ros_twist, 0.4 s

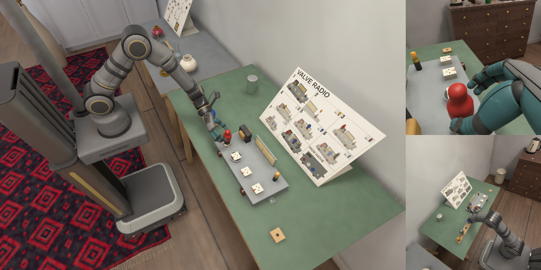R 495 -235 111, 58 -48 -66, -63 -78 1, 47, tips 13 9 104, 20 68 105, 5 69 105. Base. Camera 220 -697 835, 21 55 -81, 91 -42 -5

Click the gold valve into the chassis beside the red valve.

twist: {linear: {x: -0.054, y: 0.147, z: 0.058}, angular: {x: 0.01, y: -0.02, z: 0.20}}
gripper: {position: 0.040}
thumb: {thumb_x: 0.001, thumb_y: 0.005, thumb_z: 0.000}
index: {index_x: 0.002, index_y: -0.003, index_z: 0.000}
middle: {middle_x: 0.002, middle_y: -0.004, middle_z: 0.000}
cmd_vel: {linear: {x: 0.000, y: 0.000}, angular: {z: 0.000}}
